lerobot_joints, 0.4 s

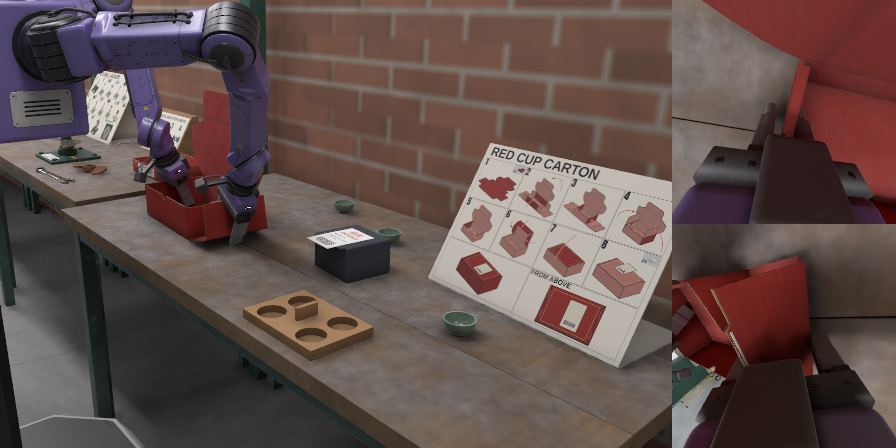R joints 104 49 31 109 -50 -24 31, 416 -182 37, 3 49 -87, -5 -87 -49, 68. L joints 113 -5 20 109 -116 -35 141, 465 122 25, 40 8 -91, -1 -100 -10, 26. Torso joints 808. Base. Camera -324 -1426 509, 62 72 -31, 76 -65 2
{"right_j1.pos": 104.5, "right_j2.pos": 49.3, "right_j3.pos": 31.1, "right_j4.pos": 109.4, "right_j5.pos": -49.8, "right_j6.pos": -23.6, "right_j7.pos": 31.0, "right_grip.pos": 73, "left_j1.pos": 113.4, "left_j2.pos": -5.3, "left_j3.pos": 19.9, "left_j4.pos": 108.9, "left_j5.pos": -115.6, "left_j6.pos": -35.4, "left_j7.pos": 140.7, "left_grip.pos": 27, "t1.pos": 808.0, "forward.pos": 0.0, "left.pos": 0.0, "turn_left.pos": 0.0}

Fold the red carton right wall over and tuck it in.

{"right_j1.pos": 110.9, "right_j2.pos": 45.0, "right_j3.pos": 28.8, "right_j4.pos": 113.0, "right_j5.pos": -50.8, "right_j6.pos": -22.6, "right_j7.pos": 37.8, "right_grip.pos": 84, "left_j1.pos": 112.2, "left_j2.pos": -5.1, "left_j3.pos": 19.7, "left_j4.pos": 108.1, "left_j5.pos": -116.9, "left_j6.pos": -36.3, "left_j7.pos": 141.8, "left_grip.pos": 27, "t1.pos": 807.1, "forward.pos": 0.0, "left.pos": 0.0, "turn_left.pos": 0.0}
